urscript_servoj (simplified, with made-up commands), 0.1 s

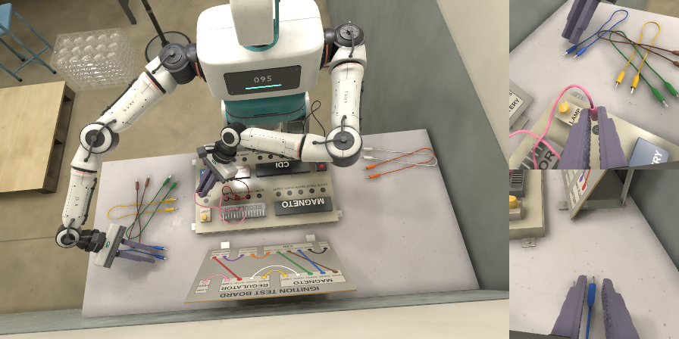R joints 79 54 -113 34 -18 78 69, 551 -427 47, 23 70 -68, 95 -31 0, 22. L joints 87 -7 -101 105 -136 62 72, 362 -238 119, 39 -55 -74, -81 -59 1, 10. Torso joints 336. Base. Camera 653 -1 1017, -37 -6 -93, 6 99 -9
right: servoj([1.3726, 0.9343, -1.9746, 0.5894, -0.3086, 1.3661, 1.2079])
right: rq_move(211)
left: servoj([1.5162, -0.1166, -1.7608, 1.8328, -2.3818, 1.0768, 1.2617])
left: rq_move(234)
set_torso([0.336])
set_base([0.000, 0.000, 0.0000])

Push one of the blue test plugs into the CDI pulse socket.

right: servoj([1.3671, 0.9308, -1.9734, 0.5829, -0.3058, 1.3672, 1.2041])
left: servoj([1.4737, -0.1203, -1.7970, 1.8170, -2.4366, 1.0626, 1.2741])
left: rq_move(255)
set_torso([0.338])
set_base([0.000, 0.000, -0.0001])
